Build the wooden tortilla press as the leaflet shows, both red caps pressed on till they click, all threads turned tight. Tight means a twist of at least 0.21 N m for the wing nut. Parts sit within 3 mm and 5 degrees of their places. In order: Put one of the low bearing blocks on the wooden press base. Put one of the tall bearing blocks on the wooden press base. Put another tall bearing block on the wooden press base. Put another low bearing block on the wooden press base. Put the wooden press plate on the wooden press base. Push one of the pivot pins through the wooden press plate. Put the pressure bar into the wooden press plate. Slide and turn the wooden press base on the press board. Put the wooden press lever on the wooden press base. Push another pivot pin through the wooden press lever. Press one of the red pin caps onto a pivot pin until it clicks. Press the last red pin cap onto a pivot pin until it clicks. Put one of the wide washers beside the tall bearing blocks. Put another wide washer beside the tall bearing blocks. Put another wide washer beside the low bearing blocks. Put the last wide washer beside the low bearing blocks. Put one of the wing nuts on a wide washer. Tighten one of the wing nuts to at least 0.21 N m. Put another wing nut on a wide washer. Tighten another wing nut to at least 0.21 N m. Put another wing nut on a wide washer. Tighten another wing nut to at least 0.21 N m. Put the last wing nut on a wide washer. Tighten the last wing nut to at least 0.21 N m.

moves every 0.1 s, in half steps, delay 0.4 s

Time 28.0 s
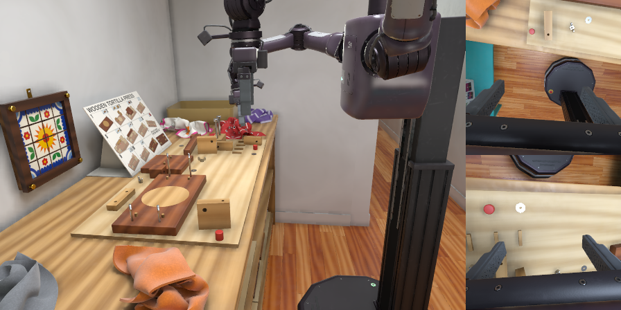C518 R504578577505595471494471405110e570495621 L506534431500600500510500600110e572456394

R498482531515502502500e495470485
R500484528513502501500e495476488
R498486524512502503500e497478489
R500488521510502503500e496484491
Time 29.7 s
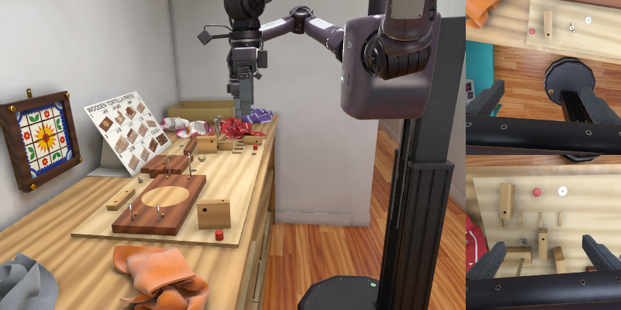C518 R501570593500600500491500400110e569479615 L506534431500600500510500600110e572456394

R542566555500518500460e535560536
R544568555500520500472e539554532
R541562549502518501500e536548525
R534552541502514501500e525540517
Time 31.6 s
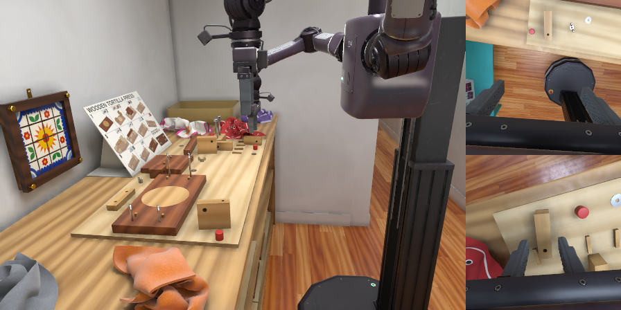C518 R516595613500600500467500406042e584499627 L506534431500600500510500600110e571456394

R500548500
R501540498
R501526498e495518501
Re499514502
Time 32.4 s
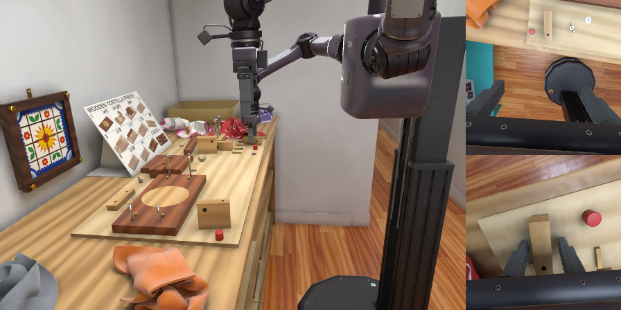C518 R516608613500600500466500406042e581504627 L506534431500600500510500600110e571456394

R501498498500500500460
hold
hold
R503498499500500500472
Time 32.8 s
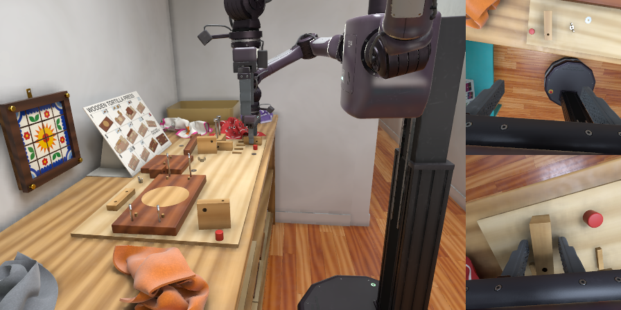C518 R516608613500600500466500406042e581505627 L506534431500600500510500600110e571456394

hold
hold
hold
hold
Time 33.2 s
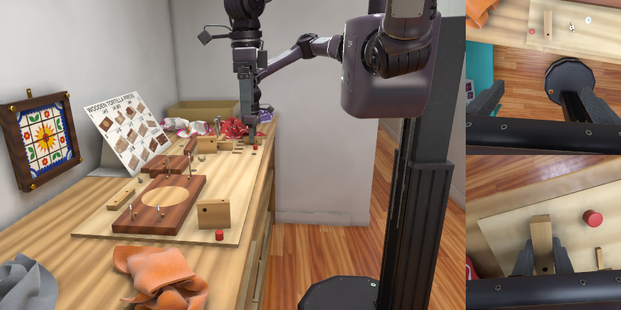C518 R516608613500600500467500406024e581505627 L506534431500600500510500600110e571455394

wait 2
R503480499
R503458499
R501430498
R502410497
R504412498
R503428499
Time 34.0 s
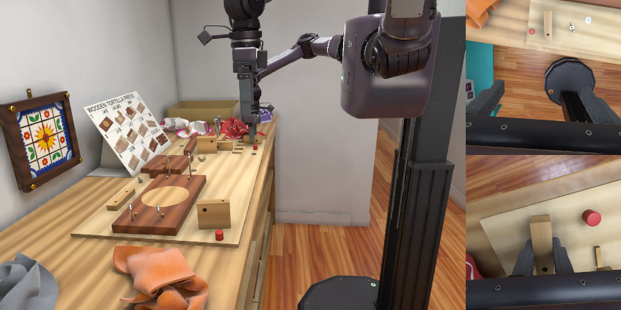C518 R516606613500600500467500406023e582505627 L506534431500600500510500600110e571455394

R501450498
R501468498
hold
R503494499
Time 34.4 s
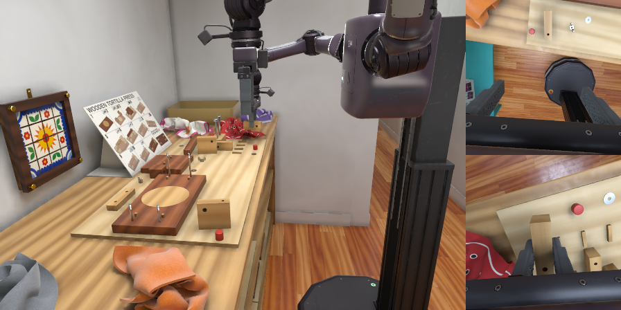C518 R516588613499600500467500406023e586502628 L506534431500600500510500600110e571455394

hold
hold
B501500501
B505502508
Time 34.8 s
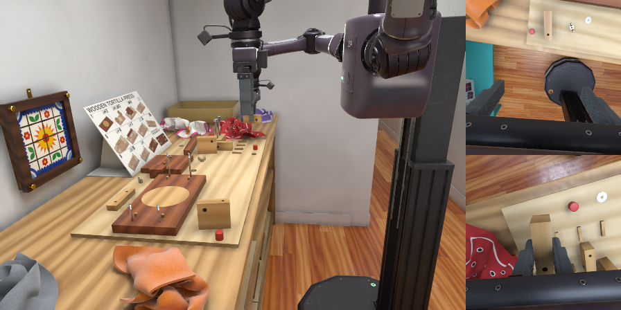C518 R516582613500600500467500406023e587501628 L506534431500600500510500600110e571455394

B513506522
B522511537
B530515550
B535518561
B539520567
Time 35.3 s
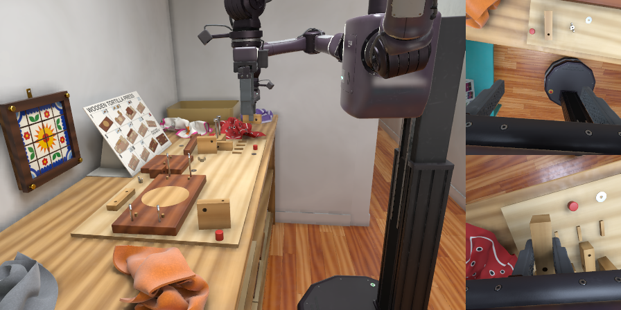C518 R516582613500600500467500406023e585501628 L506534431500600500509500600110e571455393

R505496499502500501500 B541521569
B540521568
B536519564
B532516556
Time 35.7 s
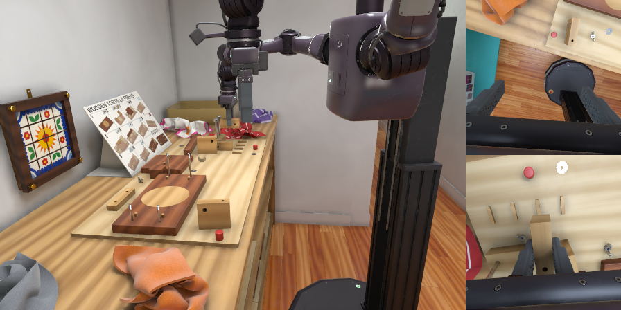C518 R486582591500600500481500402023e553501616 L504534410500600500494500600110e574455383

B526513544
B517509530
B508504515
hold
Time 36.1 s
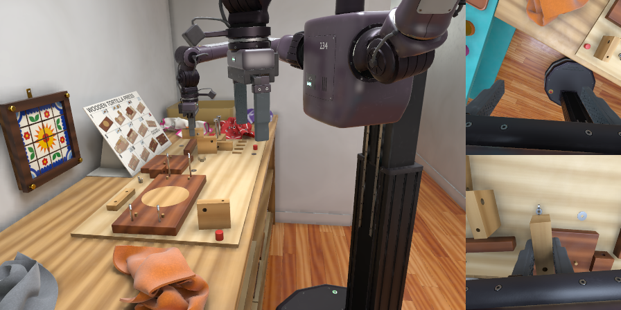C518 R455582559500600500500500400023e513501593 L506534384500600500476500597110e581456369

hold
hold
hold
hold
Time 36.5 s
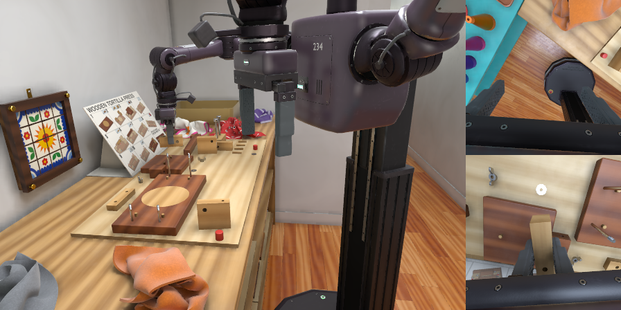C518 R439582534500600501512501401023e496501580 L510535366500600501464500593110e586456362

hold
hold
hold
hold
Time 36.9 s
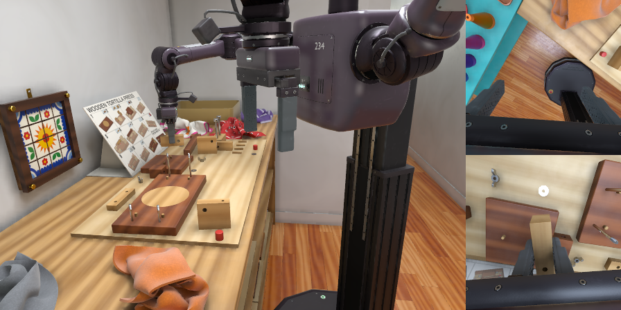C518 R439582536499600500512500401023e496501580 L510534368500600500465500594110e586455363

R500488479500492500500
R498478455500482500500
R496466426500472500500e462462457
R494458406500464500500e454440439
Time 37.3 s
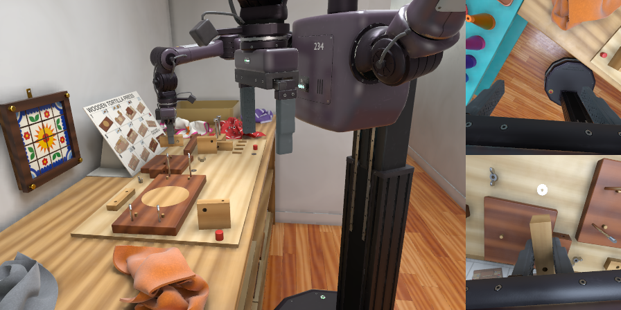C518 R439582535500600500512500401023e496501580 L510534367500600500465500594110e586455363

R494458398500460500500e454434427
R495468396500460500500e458440420
R494478395500458500500e458456416
R494488395500456500500e460472413
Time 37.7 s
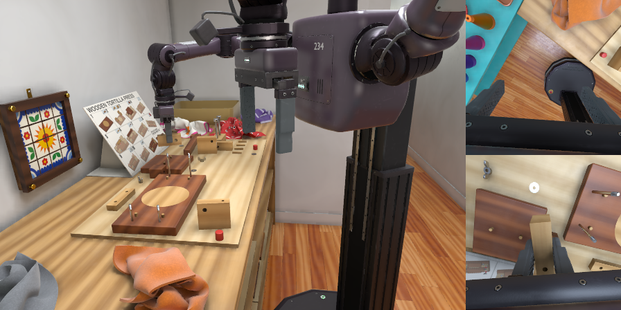C518 R438578526500600500524500403023e491497575 L510534368500600500465500594110e585455363

R492496394498456499500e462482409
R493498392498456499500e467488405
R494500390499456502500e472494401
R493504392499458502500e478498397
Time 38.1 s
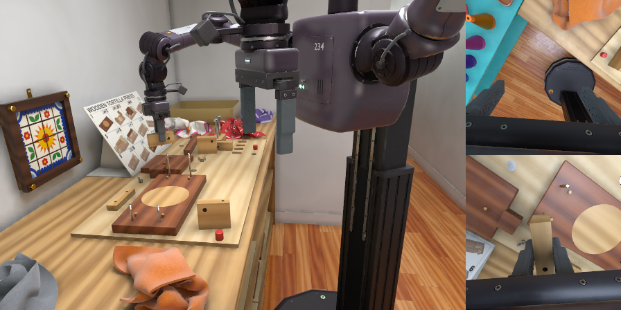C518 R436571503500600501553501415023e482484558 L510534367500600500465500594110e586455363

R493512397500460500500
R494524402500460500500
R494538406499460502500
R494548411497464501500
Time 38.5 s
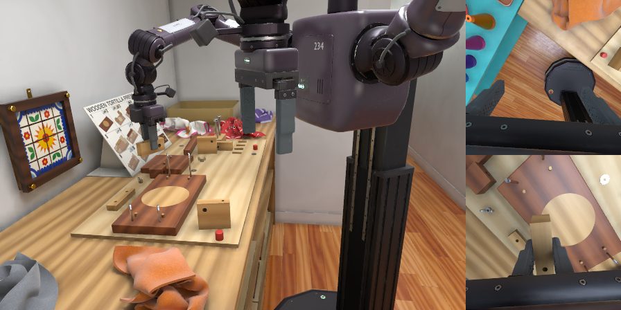C518 R434571479500600501578500437023e475481538 L510534367500600500465500594110e586455363

R494548423497468501500
R496542435499472502500
R497530457499482502500
R500518477500490500500
